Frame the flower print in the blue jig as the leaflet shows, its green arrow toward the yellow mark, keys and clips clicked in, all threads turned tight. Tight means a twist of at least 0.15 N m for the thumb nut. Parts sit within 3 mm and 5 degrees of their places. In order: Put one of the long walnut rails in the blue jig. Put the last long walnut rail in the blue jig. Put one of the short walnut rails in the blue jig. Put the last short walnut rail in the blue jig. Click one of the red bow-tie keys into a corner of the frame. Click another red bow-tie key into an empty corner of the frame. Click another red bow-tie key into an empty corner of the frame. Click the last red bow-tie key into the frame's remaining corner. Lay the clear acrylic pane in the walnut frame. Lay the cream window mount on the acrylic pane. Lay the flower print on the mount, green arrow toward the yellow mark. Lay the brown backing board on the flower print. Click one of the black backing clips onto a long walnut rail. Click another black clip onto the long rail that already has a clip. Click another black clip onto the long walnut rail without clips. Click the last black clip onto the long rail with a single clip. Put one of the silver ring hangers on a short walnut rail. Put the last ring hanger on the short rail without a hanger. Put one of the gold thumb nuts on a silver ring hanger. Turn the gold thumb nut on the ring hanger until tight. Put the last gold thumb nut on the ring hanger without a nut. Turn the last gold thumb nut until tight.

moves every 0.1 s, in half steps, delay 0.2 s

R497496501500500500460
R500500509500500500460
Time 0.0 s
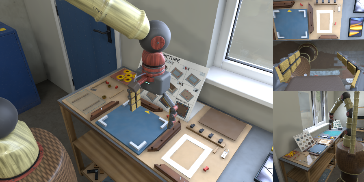C535 R513622383499600500576500435132e423501369

R507506522500500500460
R520518549
R536530579501502498460
R544538599501502498460
R546538602500502500460
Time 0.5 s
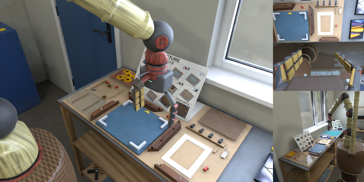C535 R516625390499600500576501435117e427502371

R545538602500502500460
R545538602503502499460
R540534593504500497461
R535530581
R527524566501502498500
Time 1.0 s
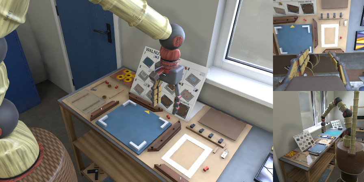C535 R530636417499600499574500433071e445511384

R519516550
R514510534
R508504520
R503500511
R501500507
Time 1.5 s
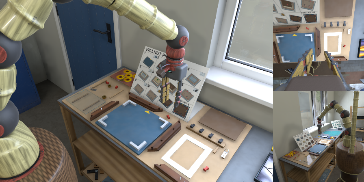C535 R536642432499600499574500432046e454519393

hold
hold
R497496501
hold
hold
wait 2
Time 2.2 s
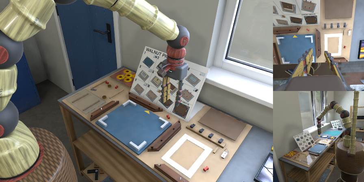C535 R537643433499600499574500432046e455520394

R494494499
R494492499
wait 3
R497500501
R496508500e507514504
R496520498e505528503
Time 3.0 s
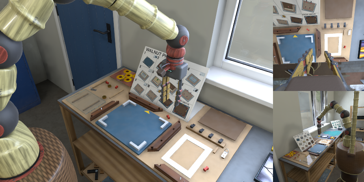C535 R537642433499600499574500432046e455520394

R496532498e505542503
R498540499e507548504
R497546501e509550505
R497546501e509548505
R496538500e507544504
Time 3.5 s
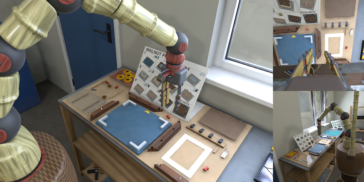C535 R537650433499600499574500432046e455526394

R496530498e504540502
R496532498e505542503
R498534499e507544504
R497534501e504544505
R497534501e504544505
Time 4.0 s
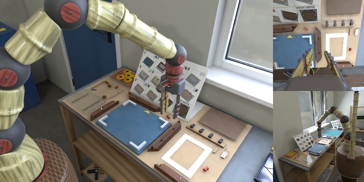C535 R536661433499600500574500432046e455537394

R496536500e505544503
R498536499e507544504
R498534499e505542503
R498532499e505542503
R497532501e505542503
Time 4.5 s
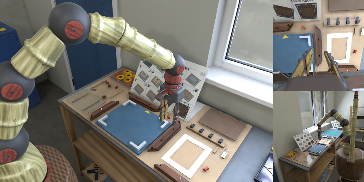C535 R536672433499600499574500432046e455548394

R497534501e505542503
R497530501e505540503
R498522499e502536501
R498508499e500526500
hold
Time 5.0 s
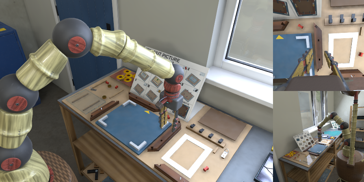C535 R536682433499600499574500432046e455558394

hold
hold
hold
hold
hold
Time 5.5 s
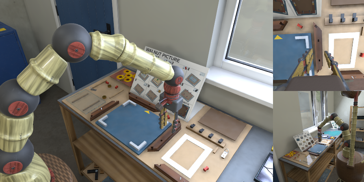C535 R537683433499600500574500432046e455560394

hold
R494520499
R492542498501498498500
R494544499
R497524501
R498512499
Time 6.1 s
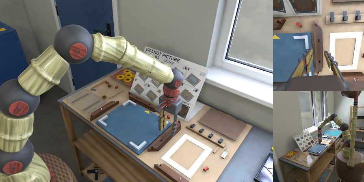C535 R536688433500600500574500433046e456562395

R496508498500500500477
hold
R497500501
R497498501
hold
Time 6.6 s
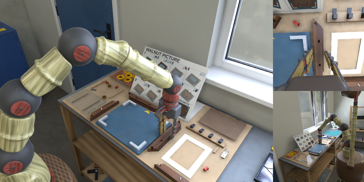C535 R536693433500600500574500433046e458564395

hold
hold
hold
hold
R498480499500500500490
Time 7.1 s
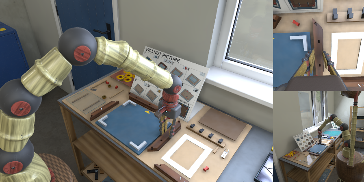C535 R536693433500600500574500433029e458564395

R497460501500502500500
R490438511500512500500
R481432524500528500500
R469450543500548500500
R459480558500566500500
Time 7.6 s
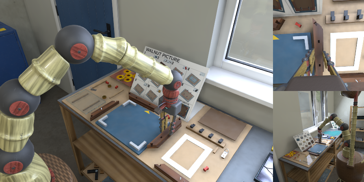C535 R535686434500600500572500430029e455561394

R452498567502574501500
R454498568502576501500
R453494566502578501500
R453494566502578501500
R453496566502576501500
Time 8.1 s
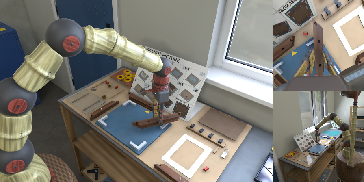C535 R525680449500600500521500402029e448558399

R455496567502574501500
R458498559502568501500
R465498550503560499500
R473498535503546499500
R481498524502532501500
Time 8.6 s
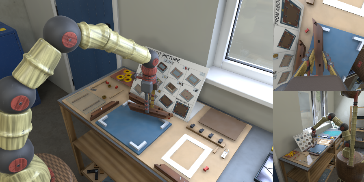C535 R513680467500600500454500411029e444559407

R489502512502516501500
R496508503500506500500
R499508497
R499504497
hold
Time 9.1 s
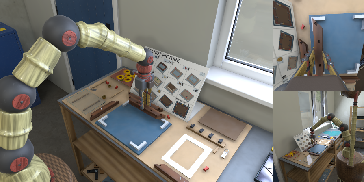C535 R509682473500600501433501426029e442560410

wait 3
R501496498
hold
R502498496
hold
hold
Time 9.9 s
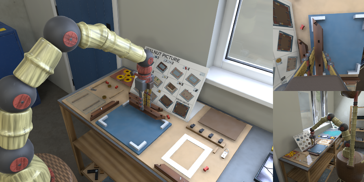C535 R509683473500600500433500426029e443560410

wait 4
R499498497
R498502495496500498500
R497504492495500497500
R499506493496500495500
R498506495497500496500
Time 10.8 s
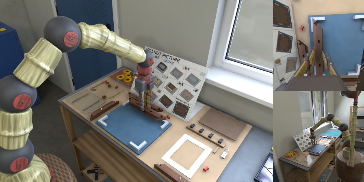C535 R509684472501600499433500426029e443560410

R497508496
R498508499
R495506502
R494504504
R497504501501500503500
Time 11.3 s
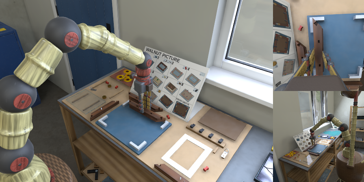C535 R509687472503600497433500426029e443561411

R498506499504500505500
R498494499499500497500
hold
hold
hold
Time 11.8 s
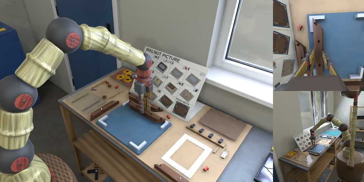C535 R509687472503600497433500426029e443561412

hold
hold
R497482496503500504500
R498470495505498507500
R499468497
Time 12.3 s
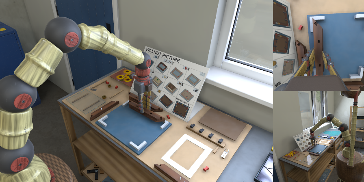C535 R509687472503600497433500426029e443561412

R499478497503500504500
R499488497
R501492498
hold
hold
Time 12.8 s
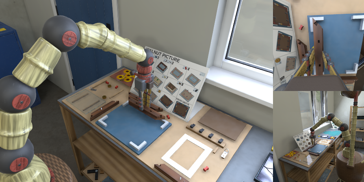C535 R509682472499600500433499426029e443559409

R499496497
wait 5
R499498497
R501502498
R502506496499500497500
R502508496497500496500
R500508496497500496500
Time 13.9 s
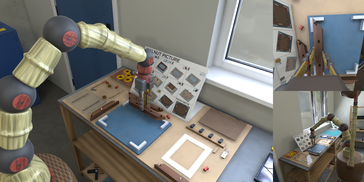C535 R509682472499600500433499426029e443560409

R502508496497500496500
R499508497497500496500
R498508499
R498508499
R497506501
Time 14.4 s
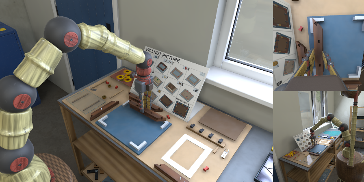C535 R509685471503600497433500426029e443561411

R495504502
R495504502502500501500
R498506499503500504500
R502506496504500505500
R504506497504500505500
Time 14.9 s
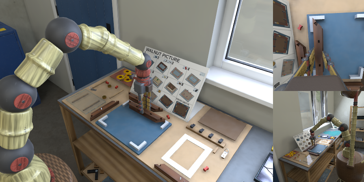C535 R509688472502600498433500426029e443561412

R504504497
R501502498502500501500
hold
hold
R501498498502500501510
R501498498502500501508
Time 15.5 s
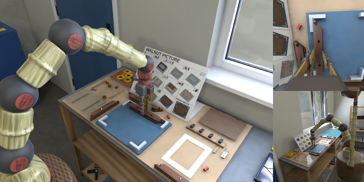C535 R509690472499600500433500426029e445563412

hold
hold
hold
R499496497500500500500
R498486499
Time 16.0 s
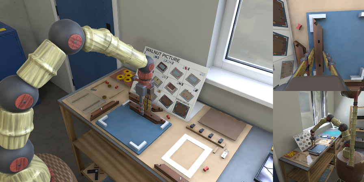C535 R510690472499600500433500426037e445563412

R498456504
R497436519
R493448557500498500500
R490476589499496502503
R490496598499496502503
